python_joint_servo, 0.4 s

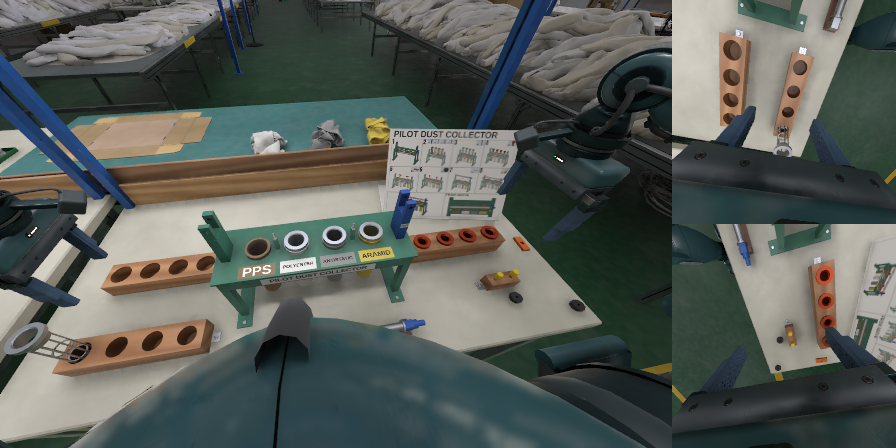R joints 89 89 -75 118 -83 102 -60, 338 -408 329, -1 0 -100, 100 0 -1, 110. L joints 119 83 -115 121 -85 91 -53, 355 367 288, 0 0 -100, -100 0 0, 76. Torso joints 432. Base. Head -10 48. Camera 107 -13 618, 66 -11 -75, -17 -99 0
right.servo_j([1.549, 1.550, -1.308, 2.061, -1.449, 1.786, -1.043])
right.gripper.move(0.110)
left.servo_j([2.083, 1.441, -2.015, 2.107, -1.481, 1.590, -0.922])
left.gripper.move(0.076)
torso.move(0.432)
base.move(0.000, 0.000, 0.000)
head.move(-0.167, 0.842)

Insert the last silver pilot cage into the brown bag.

right.servo_j([1.549, 1.549, -1.308, 2.061, -1.450, 1.787, -1.043])
left.servo_j([2.012, 1.661, -2.002, 1.974, -1.604, 1.594, -1.251])
